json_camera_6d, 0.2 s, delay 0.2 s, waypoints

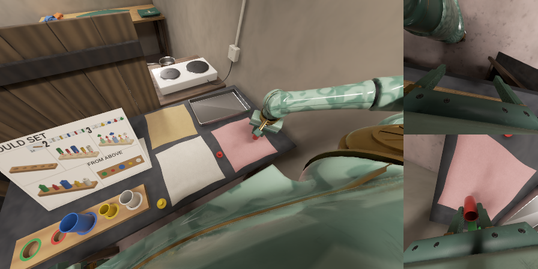R 260 -9 620, 7 44 90, -90 -37 25, 29. L -345 417 395, 0 57 82, -89 38 -26, 110. Base. Head -28 55. Camera 626, 0 -57 -82
{"right": {"position": [0.260, -0.009, 0.620], "rotation": [-0.437, 0.821, -0.367, -0.897, -0.367, 0.247], "gripper": 0.029}, "left": {"position": [-0.345, 0.417, 0.395], "rotation": [0.457, 0.731, -0.507, -0.889, 0.378, -0.258], "gripper": 0.110}, "base": [0.000, 0.000, 0.000], "head": [-0.483, 0.964]}

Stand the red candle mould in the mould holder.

{"right": {"position": [0.115, -0.010, 0.599], "rotation": [-0.135, 0.898, -0.420, -0.991, -0.117, 0.069], "gripper": 0.023}, "left": {"position": [-0.346, 0.416, 0.395], "rotation": [0.464, 0.727, -0.506, -0.886, 0.382, -0.264], "gripper": 0.110}, "base": [0.000, 0.000, -0.001], "head": [-0.483, 0.964]}
